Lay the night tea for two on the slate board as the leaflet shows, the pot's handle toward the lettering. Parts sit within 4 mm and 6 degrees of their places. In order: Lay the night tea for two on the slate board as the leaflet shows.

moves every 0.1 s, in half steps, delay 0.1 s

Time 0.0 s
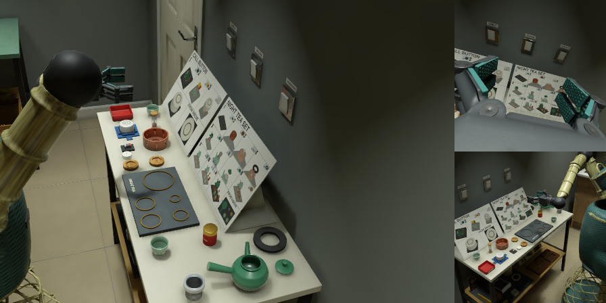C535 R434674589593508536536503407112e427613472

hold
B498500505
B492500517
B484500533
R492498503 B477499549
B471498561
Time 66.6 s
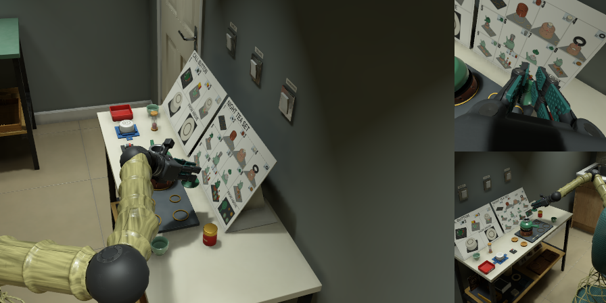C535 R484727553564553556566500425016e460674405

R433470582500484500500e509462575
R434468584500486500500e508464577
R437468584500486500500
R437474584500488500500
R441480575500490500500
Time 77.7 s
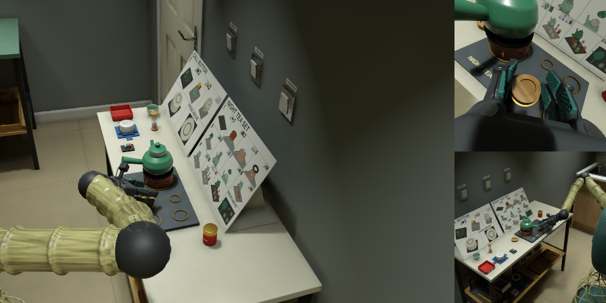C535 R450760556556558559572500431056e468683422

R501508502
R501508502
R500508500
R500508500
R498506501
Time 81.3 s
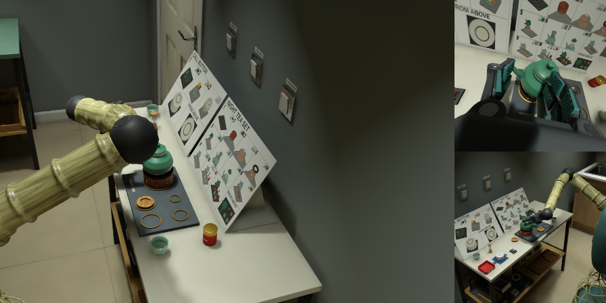C535 R440732600579559516520500402067e452658493

R483536598501530497500e439516635
R490542596502530499500e429508625
R502544586502526499500e441524606
R516548570502522499500
R535550537502518499500
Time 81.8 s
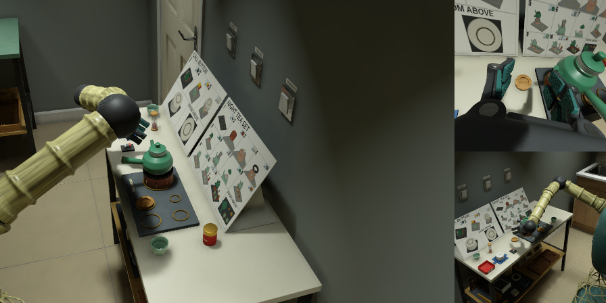C535 R439743624581558494493500400067e437666524

R550546504502516499500
R557544481503514501500
R553542476501510502500
R539536480500508500500
R521526489
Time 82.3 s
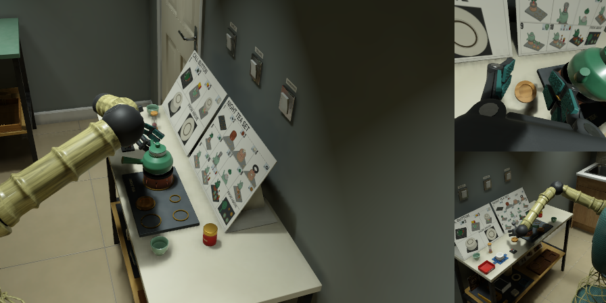C535 R451755621580558485481501402067e441674525

R507518496
R502514499
R500510500
R498506501
hold
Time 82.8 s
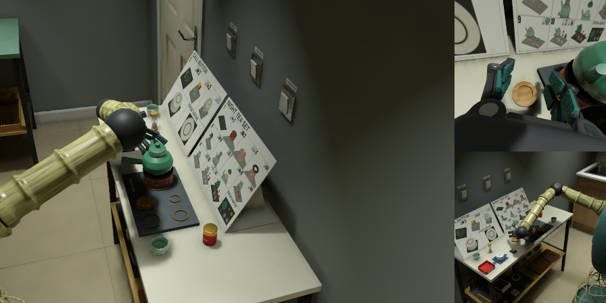C535 R452759621580558484480501402067e441677525

hold
hold
R499514498
R498528497
R499530498
R497524499
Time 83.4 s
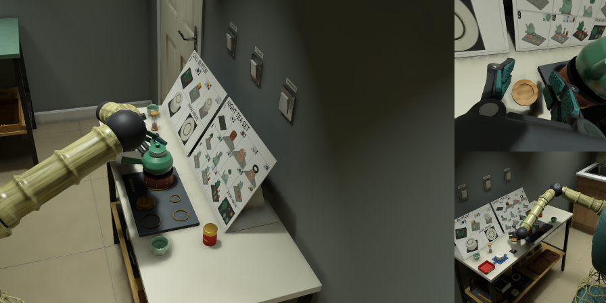C535 R452762620580558484480501402067e442679526

R497518499
R500512500
hold
R500500500
R500500500500500500480
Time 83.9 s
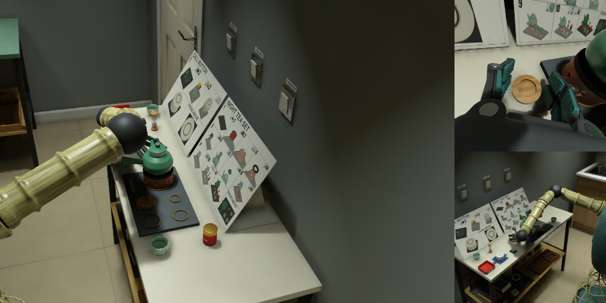C535 R452766621580558484480501402067e442681527

R500500500
hold
hold
hold
hold
R500490500
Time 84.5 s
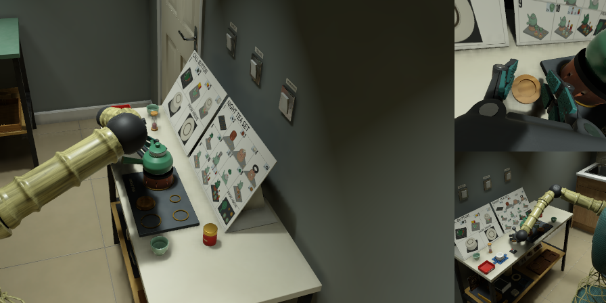C535 R452766621580558484480501402056e442681527

R504478502
R515466505
R529456508500496500500
R545440515500494500500
R557426519500492500500
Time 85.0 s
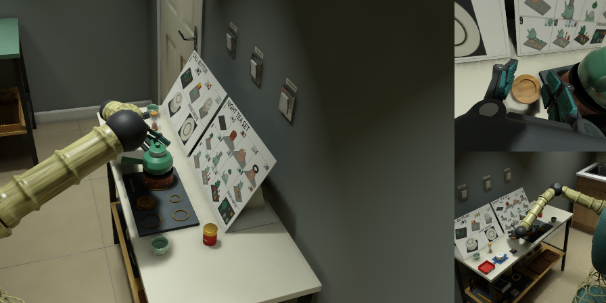C535 R458756622580558486482501402056e442675523

R562420513500490500500
R563422498499488498500
R556428472502486499500
R548436444502486499500
R536448418500486500500
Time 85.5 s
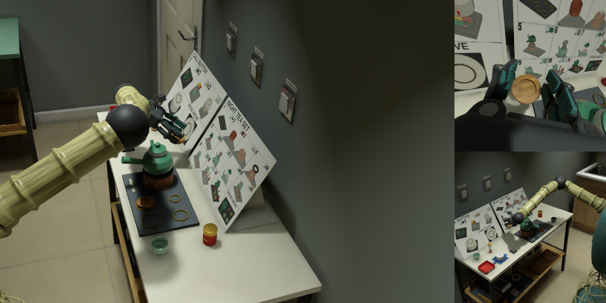C535 R474736618582558495494501400056e447664508

R526458406500486500500
R518470401500486500500
R513476397498486501500
R508482396498486501500
R504486394498486501500
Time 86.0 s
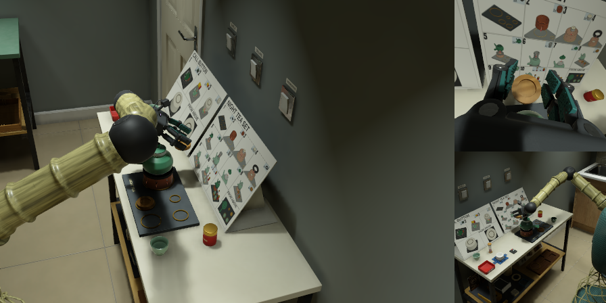C535 R478728591581558507508501400056e456654476

R500492394500486500500
R497496393500486500500
R493502395498484501500
R489510396498486501500
R479522400498486501500e505524384
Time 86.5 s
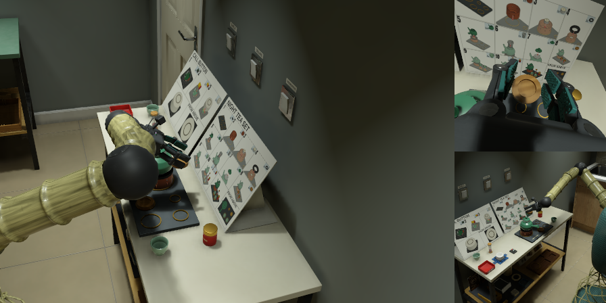C535 R477727563580557519523501403056e459654441

R469534406498486501500e504534394
R459548420500488500500
R451562434500490500500
R446574449500490500500
R446578456498490501500
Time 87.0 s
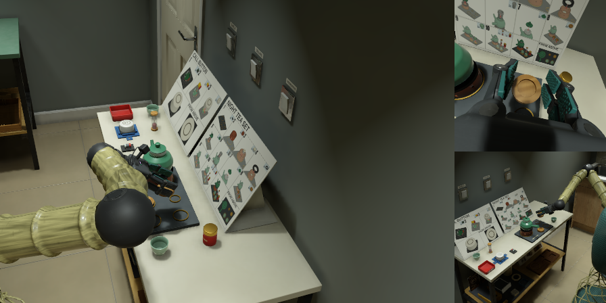C535 R466742542577557529534501406056e461663421

R453572463498492501500
R462564474500494500500
R476550484500496500500
R489536493498498501500
R496522498
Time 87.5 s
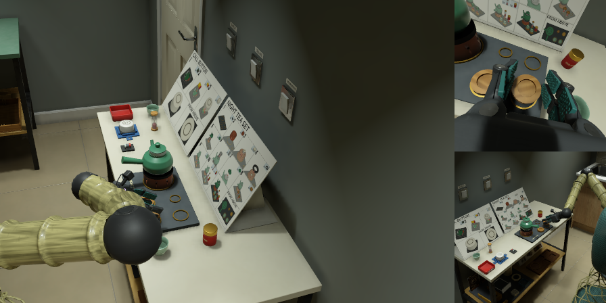C535 R457757535575558532539500408056e464671421

R498514501
R500510500
R500506500
hold
R498500501
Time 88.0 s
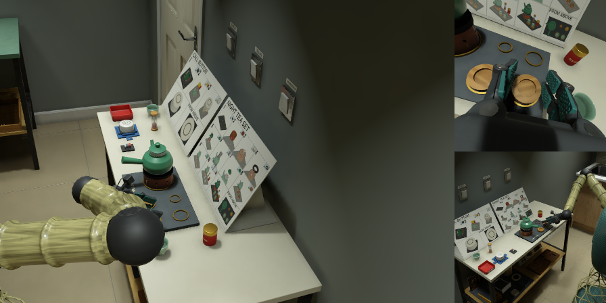C535 R457760535575558532539500408056e464673422

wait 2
R500500500
R500504500
R500506500
R501508502
R501508502
R500508500
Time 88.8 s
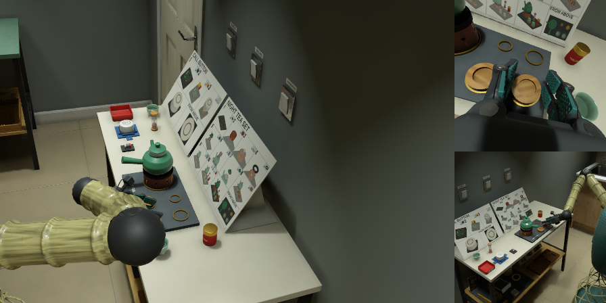C535 R457761536575558532539500408056e465674422

R500508500
R500506500
R498504501
hold
hold
R500500500
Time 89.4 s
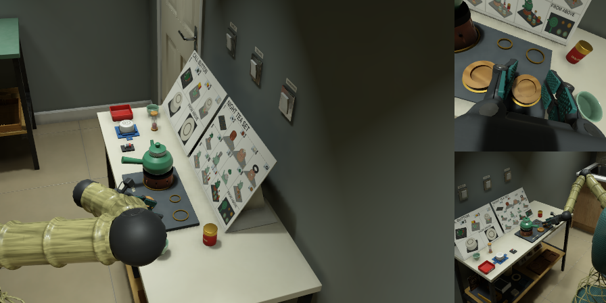C535 R457763535575558532539500408056e465674423

hold
hold
hold
R498500501500500500513
hold
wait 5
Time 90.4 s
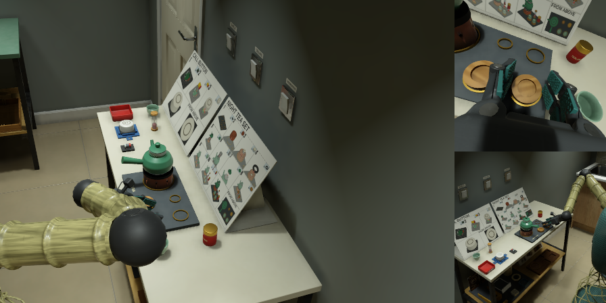C535 R457763535575558532539500408070e465674423

hold
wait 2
R500488500
R500472500500498500500
R497446502500496500500
R495422503502496499500
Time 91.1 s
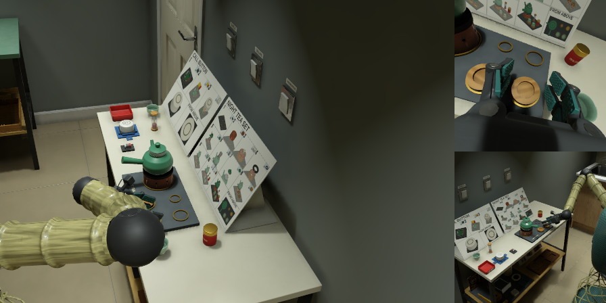C535 R457757536574558533540500409070e464671420

R491404508502494499500
R485396517500492500500
R473398529499492498500
R463408542499492498500
R451432557500492500500
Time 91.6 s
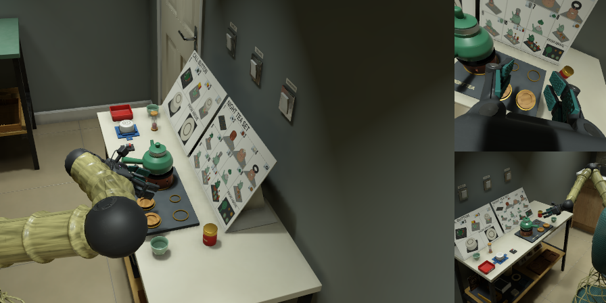C535 R452730542572557538547500412070e456656416

R440454571502490499500
R436478583502488499500
R439496590502488499500
R450504597502488499500
R462506604502488499500
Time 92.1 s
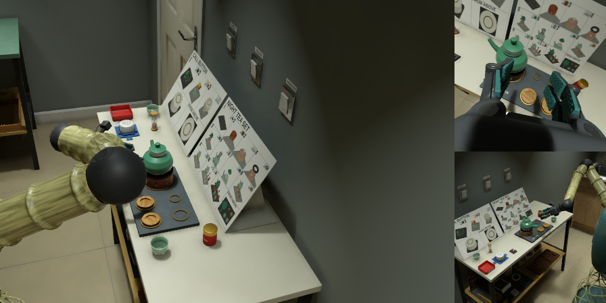C535 R436725564569556546555501416070e454645443

R471508608500486500500
R479508610502486499500e499510593
R486508610502486499500e500516587
R492508611502484499500
R495508612502484499500
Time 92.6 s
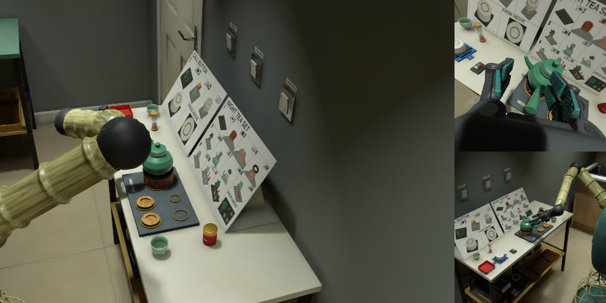C535 R431727594563556554565501424070e453647469

R498510610502486499500
R501508610503486498500
R504510611503484498503
R505510610502484499500
R507510609502486499500
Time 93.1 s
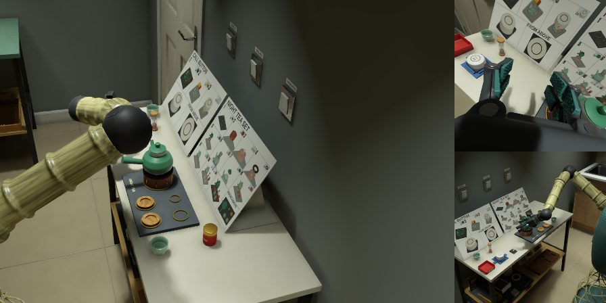C535 R431729624556555562574500433073e450653490

R508510611502486499500
R508510611502486499500
R510510610503486498500
R510510610503486498500
R511510609502486499500
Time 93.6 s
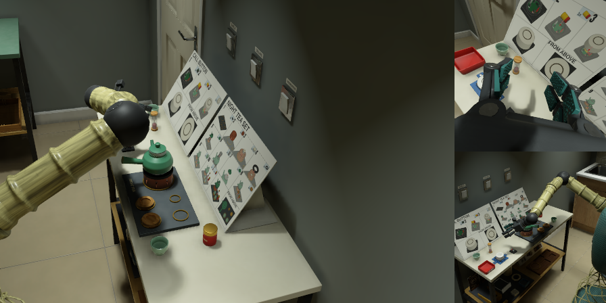C535 R433732655549554569582500442073e445661509

R511510609502486499500
R511510609503488498500
R513512610503488498500
R513514610502490499500
R511518609502490499500
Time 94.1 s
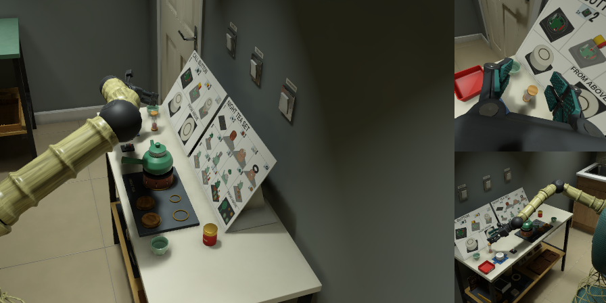C535 R435735685541553574587500451073e436672529

R511526604503490498500
R512536599503492498500
R512550582502494499500
R509558560502494499500
R509550532
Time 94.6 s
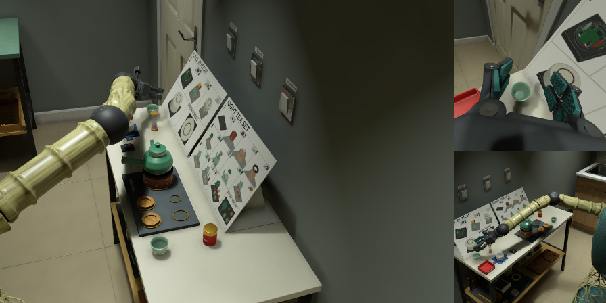C535 R436747709536553577591500458073e424689547

R507538512503498498500
R504526502
R503518501
R502510499
R502506499
